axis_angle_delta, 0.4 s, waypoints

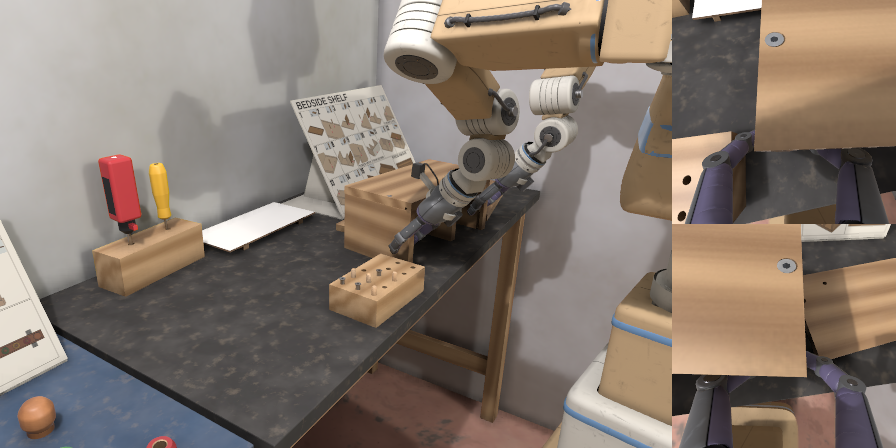R 451 -142 50, 61 0 -79, 1 -100 0, 36, tips 0 -26 146, 0 26 146. L 447 142 49, 62 1 -79, 1 -100 0, 36, tips 0 26 146, 0 -26 147. Base. Camera -78 883 430, 64 -68 -36, -73 -69 0

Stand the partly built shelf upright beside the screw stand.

right position: 3.6 0.0 1.1; rotation: 0.02 -1.00 0.00 22.4; gripper: 3.6; thumb: 0.0 0.0 0.0; index: 0.0 0.0 0.0
left position: 3.6 0.0 1.0; rotation: 0.00 -1.00 -0.01 22.3; gripper: 3.6; thumb: 0.0 0.0 0.0; index: 0.0 0.1 0.0
base: 0.0 0.0 0.0
